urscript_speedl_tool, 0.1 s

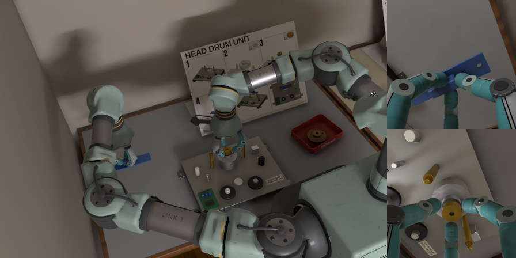R 19 965 839, 0 100 0, 61 0 79, 31, tips 0 -24 146, 20 12 146, -20 12 146. L -285 917 775, 0 100 0, -94 0 -34, 12, tips 0 13 145, 12 -7 146, -12 -8 146. Base. Camera 1066, -6 72 69, 100 9 0

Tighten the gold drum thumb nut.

speedl(in_tool([0.001, -0.003, 0.004, 0.00, 0.00, -2.26]), a=5) # right
rq_move(198) # right
set_thumb([0.000, 0.000, 0.000]) # right
set_index([0.000, 0.000, 0.000]) # right
set_middle([0.000, 0.000, 0.000]) # right
speedl(in_tool([0.000, 0.000, 0.000, 0.00, 0.00, 0.00]), a=5) # left
rq_move(255) # left
set_thumb([0.000, 0.000, 0.000]) # left
set_index([0.000, 0.000, 0.000]) # left
set_middle([0.000, 0.000, 0.000]) # left
set_base([0.000, 0.000, 0.00])
